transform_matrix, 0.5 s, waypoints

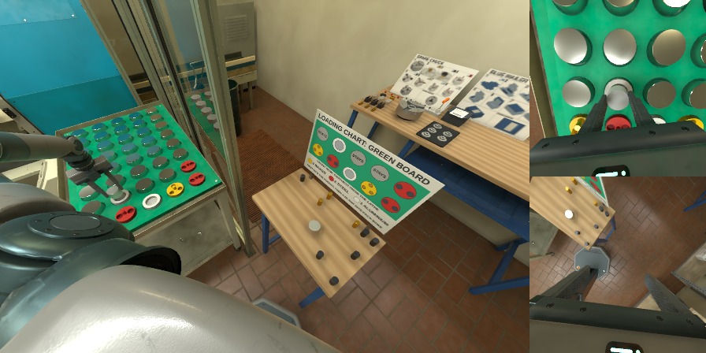R 333 -358 485, 0 0 -100, 0 -100 0, 128. L 272 861 84, 0 0 -100, 95 -32 0, 49. Base. Head 25 50. Camera 123 34 764, 58 27 -77, 42 -91 0
right matrix: 1.000 0.000 0.001 0.333 0.000 -1.000 0.001 -0.358 0.001 -0.001 -1.000 0.485; gripper: 0.128
left matrix: 0.320 0.947 -0.002 0.272 0.947 -0.320 0.002 0.861 0.001 -0.002 -1.000 0.084; gripper: 0.049
base: 0.000 0.000 0.000
head: 0.437 0.871

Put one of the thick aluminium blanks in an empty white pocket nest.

left matrix: 0.320 0.947 -0.002 0.273 0.947 -0.320 0.002 0.859 0.001 -0.003 -1.000 0.086; gripper: 0.039
